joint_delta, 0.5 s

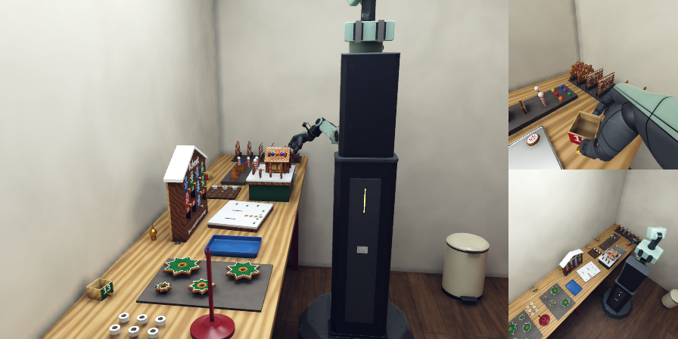R joints -20 22 74 38 -62 -3, 620 371 963, -27 51 -82, 88 47 0, 32, tips 20 21 148, 20 90 150, 8 54 76, -14 52 67. Torso joints 789. Base. Camera -2010 190 1611, 95 15 -28, 15 -99 -2

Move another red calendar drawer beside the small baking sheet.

R518516433527522438485t501515498i502485498m500499501r500500500 B500500500
